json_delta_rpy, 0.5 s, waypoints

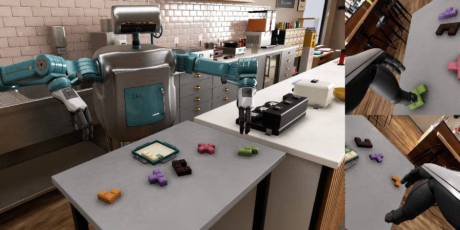R 427 -346 158, 0 1 -100, 97 26 0, 78, tips 15 0 124, 21 93 125, 4 93 126. L 596 177 114, 0 -1 -100, -78 62 0, 61, tips 15 -9 125, 21 -85 126, 4 -85 126. Camera 1190 -451 470, -81 46 -35, 50 86 -2

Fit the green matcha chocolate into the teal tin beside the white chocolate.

{"right": {"position": {"x": -4.9, "y": -38.0, "z": 14.8}, "rotation": {"roll": -0.5, "pitch": 0.2, "yaw": 0.0}, "thumb": {"thumb_x": 0.1, "thumb_y": -0.5, "thumb_z": 0.0}, "index": {"index_x": -0.1, "index_y": -0.3, "index_z": 0.0}, "middle": {"middle_x": 0.0, "middle_y": 0.2, "middle_z": 0.0}}, "left": {"position": {"x": 11.1, "y": 22.0, "z": -58.5}, "rotation": {"roll": 0.4, "pitch": 0.0, "yaw": -6.0}, "grip": 0.65, "thumb": {"thumb_x": 0.0, "thumb_y": 1.7, "thumb_z": 0.0}, "middle": {"middle_x": 0.0, "middle_y": 0.2, "middle_z": -0.2}}}
